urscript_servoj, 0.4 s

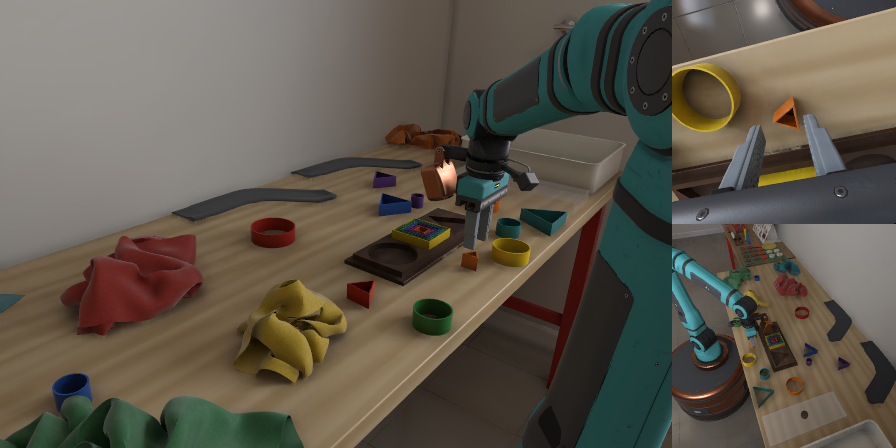R joints 70 -14 124 0 70 -50, 206 -409 59, 0 0 -100, 34 94 0, 39. Camera 161 527 462, 29 -87 -39, -94 -33 3
servoj([1.2280, -0.2436, 2.1627, -0.0010, 1.2173, -0.8813])
rq_move(164)

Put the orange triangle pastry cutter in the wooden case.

servoj([1.2279, -0.2280, 2.2003, 0.0000, 1.1674, -0.8816])
rq_move(178)
